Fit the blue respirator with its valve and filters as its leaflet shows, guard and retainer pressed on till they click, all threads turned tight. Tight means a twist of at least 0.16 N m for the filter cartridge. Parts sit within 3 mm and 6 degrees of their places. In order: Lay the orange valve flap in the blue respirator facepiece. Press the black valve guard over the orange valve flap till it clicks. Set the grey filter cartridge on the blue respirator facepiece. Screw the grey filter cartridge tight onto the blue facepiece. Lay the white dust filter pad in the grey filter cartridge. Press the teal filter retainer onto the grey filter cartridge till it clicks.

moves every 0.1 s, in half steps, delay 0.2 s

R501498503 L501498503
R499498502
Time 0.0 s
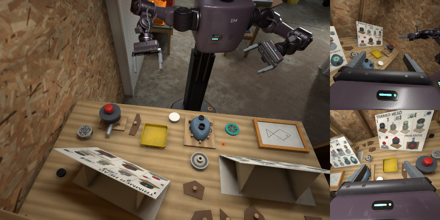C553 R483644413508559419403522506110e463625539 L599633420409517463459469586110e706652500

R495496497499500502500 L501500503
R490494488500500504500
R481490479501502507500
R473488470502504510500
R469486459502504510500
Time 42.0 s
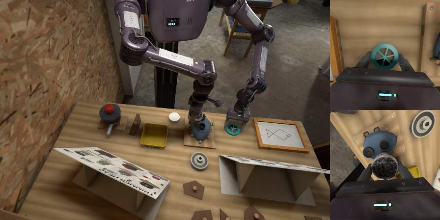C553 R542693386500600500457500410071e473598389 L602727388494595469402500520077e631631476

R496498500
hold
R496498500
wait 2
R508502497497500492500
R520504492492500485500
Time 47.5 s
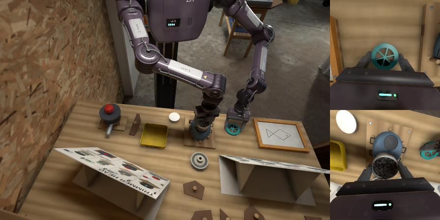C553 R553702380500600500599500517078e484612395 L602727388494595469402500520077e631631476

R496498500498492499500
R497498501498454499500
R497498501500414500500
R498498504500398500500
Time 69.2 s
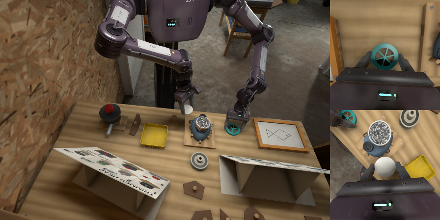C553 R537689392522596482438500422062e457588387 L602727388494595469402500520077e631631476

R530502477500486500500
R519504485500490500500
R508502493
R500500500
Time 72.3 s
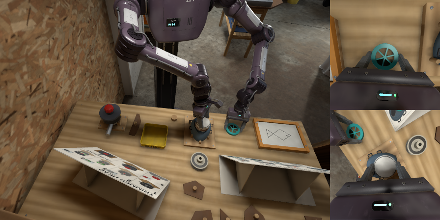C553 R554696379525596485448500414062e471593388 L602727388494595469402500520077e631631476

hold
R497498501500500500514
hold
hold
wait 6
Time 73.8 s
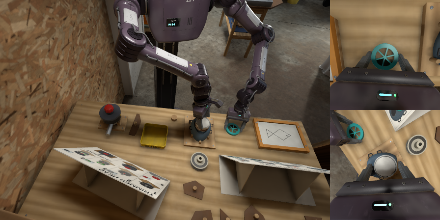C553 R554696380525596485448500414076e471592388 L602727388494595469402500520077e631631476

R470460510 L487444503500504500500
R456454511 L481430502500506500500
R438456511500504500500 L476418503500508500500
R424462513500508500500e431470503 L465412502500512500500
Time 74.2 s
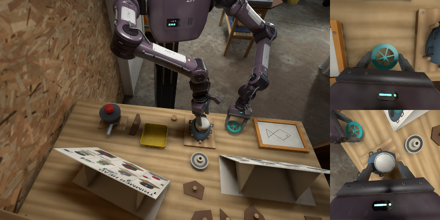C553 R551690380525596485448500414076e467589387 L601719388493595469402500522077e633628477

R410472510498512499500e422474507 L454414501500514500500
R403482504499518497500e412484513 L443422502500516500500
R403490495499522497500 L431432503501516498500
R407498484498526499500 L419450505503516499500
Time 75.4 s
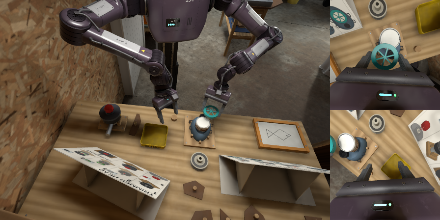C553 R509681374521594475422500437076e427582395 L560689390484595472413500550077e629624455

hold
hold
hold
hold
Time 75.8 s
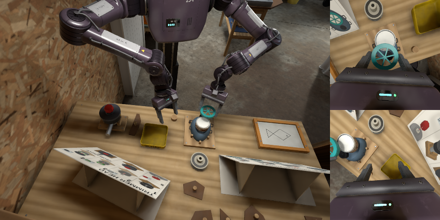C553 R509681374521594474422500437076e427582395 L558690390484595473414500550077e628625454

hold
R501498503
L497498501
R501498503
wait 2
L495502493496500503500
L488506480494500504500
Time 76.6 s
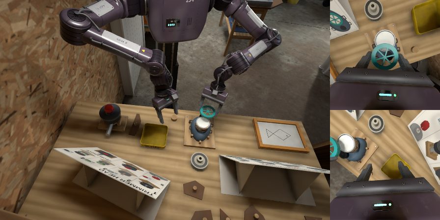C553 R509681374521594474422500437076e427582395 L558689390484595473414500550077e628625454

L483508471491500504500
L481508468488500505500
L482510473490500506500
L487510482493500505500
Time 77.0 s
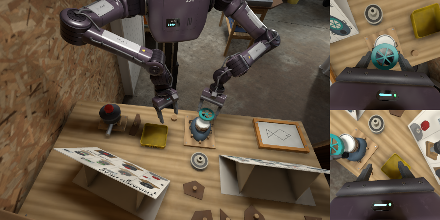C553 R509681374521594474422500437076e427582395 L555691385481593468414500550077e626627454

L492508489494500504500
L496508495
L498510499
L500510500
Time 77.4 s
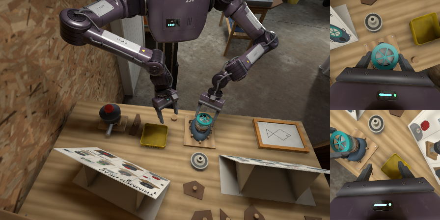C553 R509681374521594474422500437076e427582395 L553693380478590463414500550077e626628455

L498506499
L496502498
L496502498
L496500498
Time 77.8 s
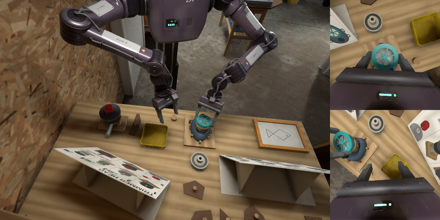C553 R509681374521594474422500437076e427582395 L552695380478590463414500550077e625629454

L498502499506500496500
L500502500510500494500
L499504502513500493500
L499502502514500491500
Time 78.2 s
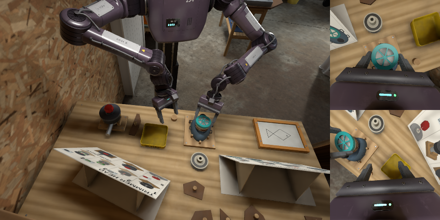C553 R509681374521594474422500437076e427582395 L552696379479591465414500550077e624629453

L499500502
hold
L500498504500500500500
R501498503
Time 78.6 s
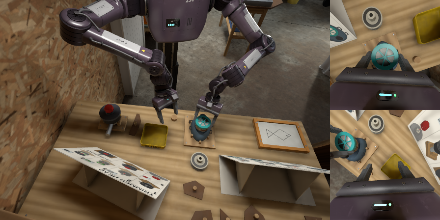C553 R509681374521594475422500437076e427582395 L552697379484595473414500550077e620629447

hold
L500500500
L500506500
L499510502
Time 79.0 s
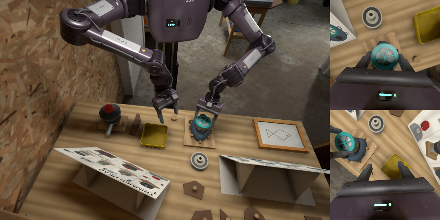C553 R509681374521594474422500437076e427582395 L552697379484595473414500550077e620629447

L499512502
L499516502
L499520502
L497524501
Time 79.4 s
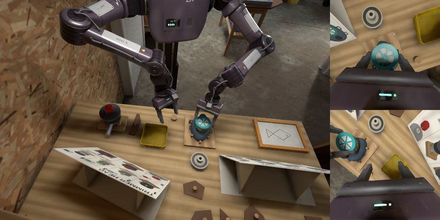C553 R509681375521594474422500437076e428582395 L552698379484595472414500550077e620629447

L497528501
L498528499
hold
hold
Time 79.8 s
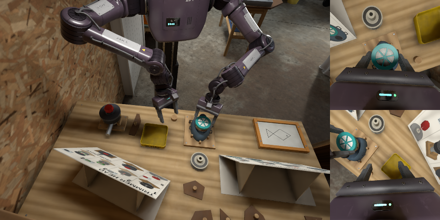C553 R509681375521594474422500437076e428582395 L552698379484595472414500550077e620629447

L497524501
L499518502
L499512502
L499508502
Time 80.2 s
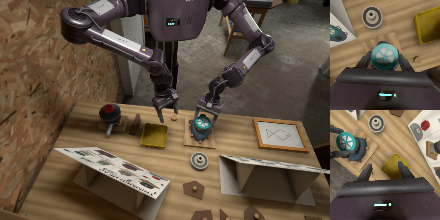C553 R509681375521594474422500437076e428582395 L552698379484595472414500550077e620629447

hold
hold
L499498502500500500500
hold
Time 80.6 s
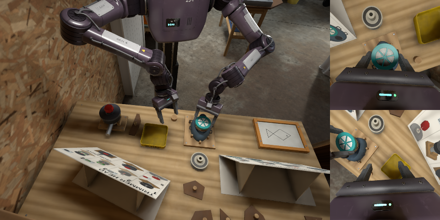C553 R509681374521594474422500437076e428582395 L552698379484595472414500550077e620629447

hold
hold
L500498504
hold
hold
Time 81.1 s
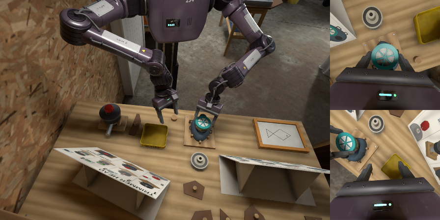C553 R509681374521594474422500437076e427582395 L552698379484595472414500550077e620629447

hold
L501498503500500500515
hold
hold
hold
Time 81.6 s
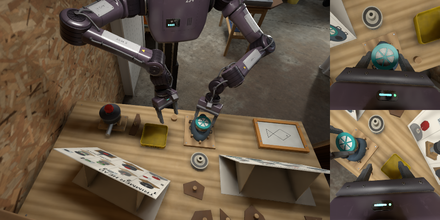C553 R509681374521594474422500437076e427582395 L552698379484594472414500550077e620629448

L499498502
hold
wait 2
L500496504503500499500
L501486507
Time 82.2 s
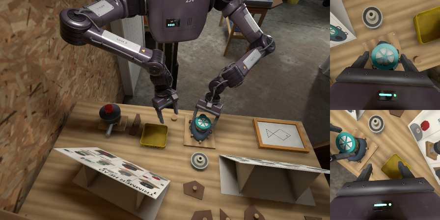C553 R509681374521594474422500437076e427582395 L552698379484595472414500550092e620629447

L503472508500500500500
L504458509e511480492
L507446513e517460484
L508440515e521446481
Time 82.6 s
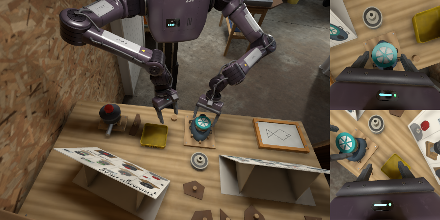C553 R509681374521594474422500437076e427582395 L553694380484595473414500550092e621628447

L508442515e520442483
L506450514e516448486
L505456512e513454489
L504468509e510468494
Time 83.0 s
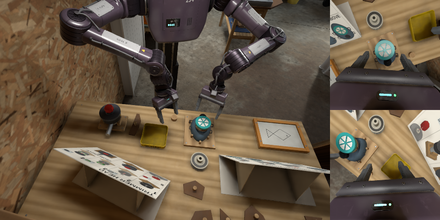C553 R509681374521594474422500437076e427582395 L554681383484595472414500550092e625618444

L503478508e505478496
hold
hold
hold
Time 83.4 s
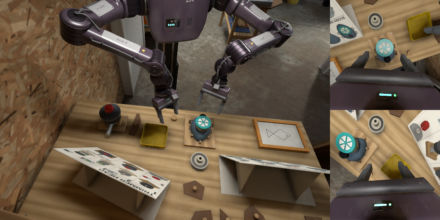C553 R509681374521594474422500437076e427582395 L555675384484595473414500550092e628609443

hold
L499498502
hold
hold
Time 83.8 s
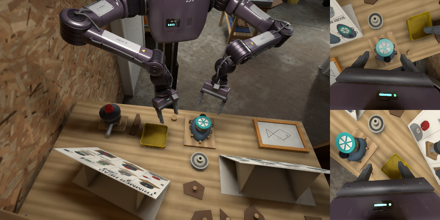C553 R509681374521594474422500437076e427582395 L555675384484595473414500550092e628610443

hold
hold
hold
hold
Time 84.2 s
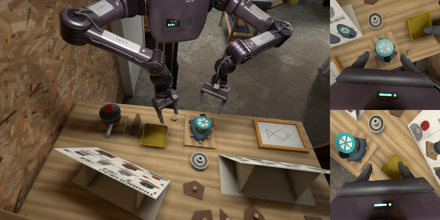C553 R509681374521594474422500437076e427582395 L555675384484595473414500550092e628609443

done
